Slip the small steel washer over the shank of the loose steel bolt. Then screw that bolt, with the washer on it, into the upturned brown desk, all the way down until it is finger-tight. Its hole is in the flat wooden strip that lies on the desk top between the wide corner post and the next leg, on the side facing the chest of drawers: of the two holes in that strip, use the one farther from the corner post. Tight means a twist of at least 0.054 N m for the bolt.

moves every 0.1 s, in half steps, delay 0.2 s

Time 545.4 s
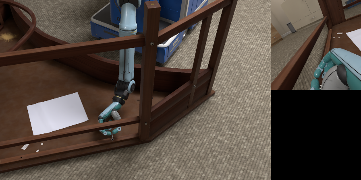C547 R478805460524553418403505475000t521542628i522565630m508552585r488548576l475547569e496678561

hold
R500504500
hold
R500502500
hold
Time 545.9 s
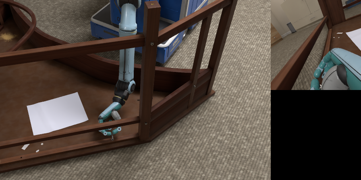C547 R478806460524553418403505475000t521542628i522565630m508552585r488548576l475547569e496678561

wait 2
R500502500
hold
R500504500
hold
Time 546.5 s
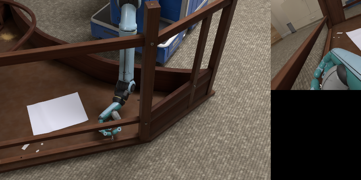C547 R478806460524553418403505475000t521542628i522565630m508552585r488548576l475547569e496679561

hold
hold
hold
R500498500
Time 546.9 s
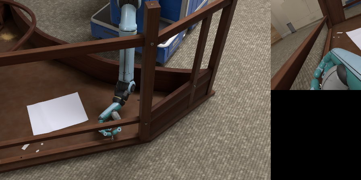C547 R478806460524553418403505475000t521541628i522565630m508552585r488548576l475547569e496680562

R500496500
hold
R500498497
hold
hold
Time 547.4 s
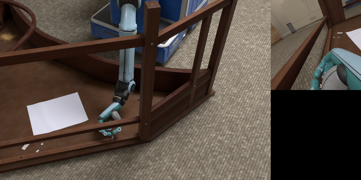C547 R478806460524553418403505475000t521542628i522565630m508552585r488548576l475547569e496679562

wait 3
R497498500
R497500500
hold
R500502500
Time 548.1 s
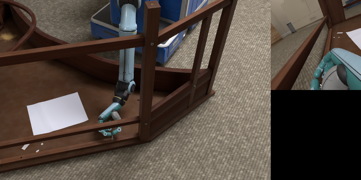C547 R478806460524553418403505475000t521542628i522565630m508552585r488548576l475547569e496679562

R500502500
hold
hold
hold
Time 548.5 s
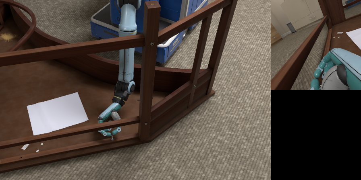C547 R477806460524553418403505475000t521542628i522565630m508552585r488548576l475547569e496680562

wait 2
R503498500
hold
R503500500
R500502500
hold
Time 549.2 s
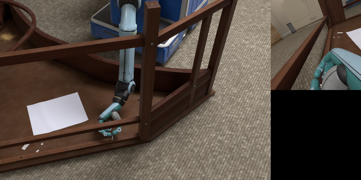C547 R478806460524553418403505475000t521542628i522565630m508552585r488548576l475547569e496679562

R500502500
hold
R500502500
hold
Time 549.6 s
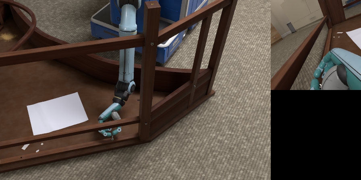C547 R478806460524553418403505475000t521542628i522565630m508552585r488548576l475547569e496680562

hold
hold
hold
R498500501
hold
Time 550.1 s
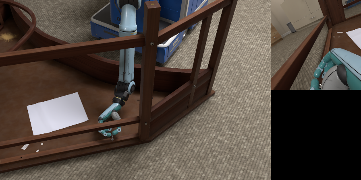C547 R478807460524553418403505475000t521542628i522565630m508552585r488548576l475547569e496680562

hold
R499500498
hold
hold
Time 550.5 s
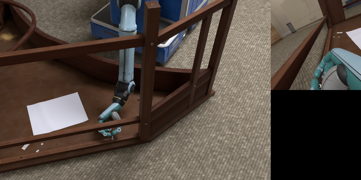C547 R477807460524553418403505475000t521542628i522565630m508552585r488548576l475547569e496680562

R500498500
R500494500
hold
R500494500
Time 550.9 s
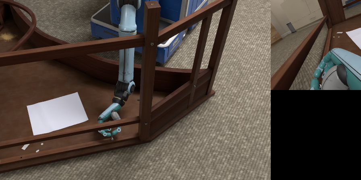C547 R477807460524553418403505475000t521542628i522565630m508552585r488548576l475547569e496680562

hold
hold
hold
R500500503
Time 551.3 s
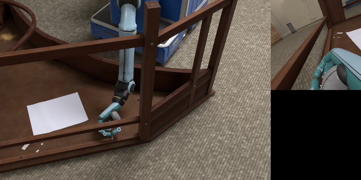C547 R477806460524553418403505475000t521542628i522565630m508552585r488548576l475547569e496679562

hold
hold
R500500500
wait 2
R502500499
R503500498
hold
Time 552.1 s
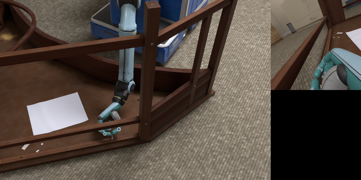C547 R477806460524553418403505475000t521542628i522565630m508552585r488548576l475547569e496679562

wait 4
R498500501
hold
hold
R500500500
hold
hold
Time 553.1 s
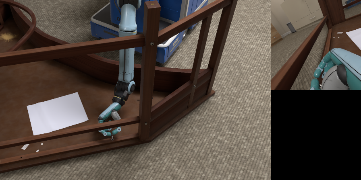C547 R478806460524553418403505475000t521542628i522565630m508552585r488548576l475547569e496679562

R500502500
hold
R500502500
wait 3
R500502500
hold
hold
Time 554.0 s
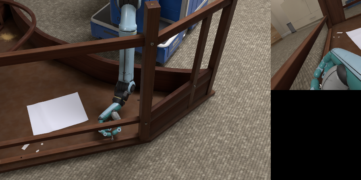C547 R478806460524553418403505475000t521542628i522565630m508552585r488548576l475547569e496680562

hold
hold
R500500497
hold
hold
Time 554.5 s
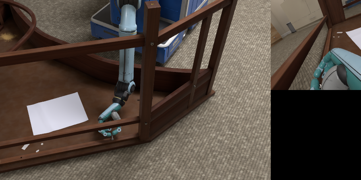C547 R478807460524553418403505475000t521542628i522565630m508552585r488548576l475547569e496680562

hold
hold
hold
R499500498
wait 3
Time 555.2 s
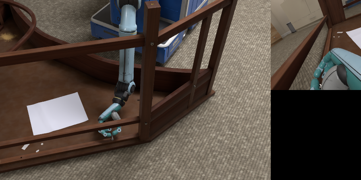C547 R478807459524553418403505475000t521542628i522565630m508552585r488548576l475547569e496681562

R500502500
hold
hold
hold
hold
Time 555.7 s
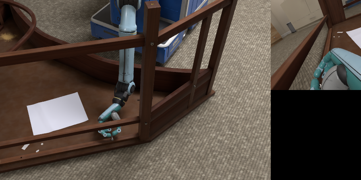C547 R477807459524553418403505475000t521542628i522565630m508552585r488548576l475547569e496681562

R500500503
hold
hold
R500502500
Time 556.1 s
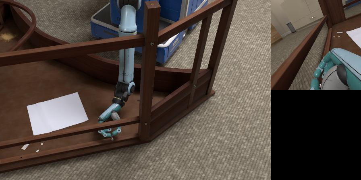C547 R477807459524553418403505475000t521542628i522565630m508552585r488548576l475547569e496681562

hold
hold
hold
R500502500
